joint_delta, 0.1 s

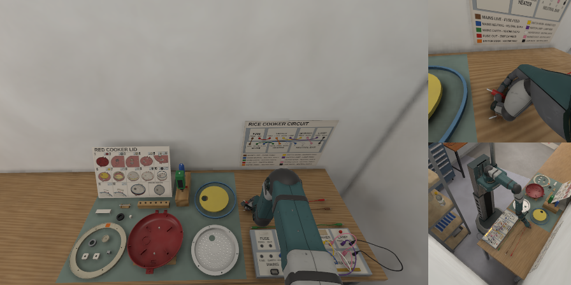R joints -2 85 88 -42 48, 644 58 1, 31 46 -83, 83 -56 0, 0, tips 18 35 106, 18 56 109, 7 43 68. Torso joints 839. Base. Camera 23 181 998, 74 8 -66, 10 -99 0

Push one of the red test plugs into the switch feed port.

R500529495429569500t499501499i500497498m500500500 B500500500
